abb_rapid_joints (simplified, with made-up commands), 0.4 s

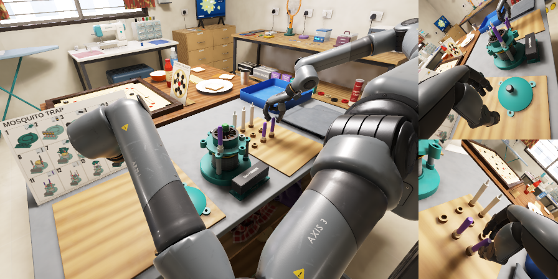R joints 76 80 -88 111 -113 39 -138, 535 -171 104, 0 0 -100, 94 33 0, 25, tips 17 25 123, 25 67 125, 6 67 125, -13 40 66. L joints -19 68 36 116 102 -84 -39, 420 447 204, 0 0 -100, -64 76 0, 45, tips 17 -16 124, 26 -78 125, 6 -78 124, -15 -78 121. Torso joints 604. Base. Camera -22 574 598, 68 -48 -55, -60 -80 -4
T_ROB_R: MoveAbsJ [76.1,80.3,-88.0,111.3,-113.0,38.8,-138.0], v10, fine, tool0;
T_ROB_R: g_MoveTo 24.8;
T_ROB_R: Set_thumb [17.0,25.5,123.4];
T_ROB_R: Set_index [25.3,66.9,124.8];
T_ROB_R: Set_middle [5.6,66.7,124.9];
T_ROB_R: Set_ring [-13.1,40.0,66.4];
T_ROB_L: MoveAbsJ [-18.9,67.6,35.6,115.7,101.7,-84.4,-38.6], v10, fine, tool0;
T_ROB_L: g_MoveTo 45.4;
T_ROB_L: Set_thumb [16.5,-15.8,123.7];
T_ROB_L: Set_index [26.3,-77.7,125.1];
T_ROB_L: Set_middle [5.6,-77.6,124.4];
T_ROB_L: Set_ring [-15.4,-77.9,120.9];
Set_torso [603.7];
Set_base [0.0,0.0,0.0];

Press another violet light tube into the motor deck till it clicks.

T_ROB_R: MoveAbsJ [75.5,79.8,-88.1,111.0,-114.1,38.3,-137.4], v20, fine, tool0;
T_ROB_R: g_MoveTo 10.0;
T_ROB_R: Set_thumb [17.0,30.7,123.5];
T_ROB_R: Set_index [24.0,57.6,124.8];
T_ROB_R: Set_middle [5.6,56.5,124.9];
T_ROB_R: Set_ring [-13.2,40.3,66.0];
T_ROB_L: Set_thumb [16.5,-15.4,123.7];
T_ROB_L: Set_index [26.4,-77.8,125.1];
T_ROB_L: Set_middle [5.6,-77.7,124.3];
T_ROB_L: Set_ring [-15.1,-77.8,120.8];
